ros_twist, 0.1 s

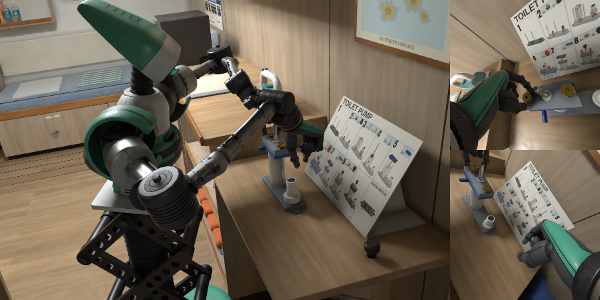R 490 -142 1043, 0 -1 -100, 65 76 -1, 10, tips 15 29 124, 15 65 125, 7 43 74, -10 40 66, -22 39 59. L 409 180 991, 0 -1 -100, -77 -64 1, 6, tips 0 -33 124, 30 -62 125, 7 -45 69, -10 -41 62, -21 -41 56. Base. Camera 434 -1132 1550, -13 90 -42, 99 9 -10

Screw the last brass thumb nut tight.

right_twist: {linear: {x: 0.000, y: 0.000, z: 0.000}, angular: {x: 0.00, y: 0.00, z: 0.00}}
right_gripper: {position: 0.010}
right_thumb: {thumb_x: 0.000, thumb_y: 0.000, thumb_z: 0.000}
right_index: {index_x: 0.000, index_y: 0.000, index_z: 0.000}
right_middle: {middle_x: 0.000, middle_y: 0.000, middle_z: 0.000}
right_ring: {ring_x: 0.000, ring_y: 0.000, ring_z: 0.000}
right_little: {little_x: 0.000, little_y: 0.000, little_z: 0.000}
left_twist: {linear: {x: 0.000, y: 0.000, z: 0.000}, angular: {x: 0.00, y: 0.00, z: 0.00}}
left_gripper: {position: 0.016}
left_thumb: {thumb_x: 0.053, thumb_y: 0.003, thumb_z: -0.001}
left_index: {index_x: -0.054, index_y: -0.014, index_z: -0.002}
left_middle: {middle_x: 0.000, middle_y: 0.000, middle_z: 0.000}
left_ring: {ring_x: 0.000, ring_y: 0.000, ring_z: 0.000}
left_little: {little_x: 0.000, little_y: 0.000, little_z: 0.000}
cmd_vel: {linear: {x: 0.000, y: 0.000}, angular: {z: 0.00}}
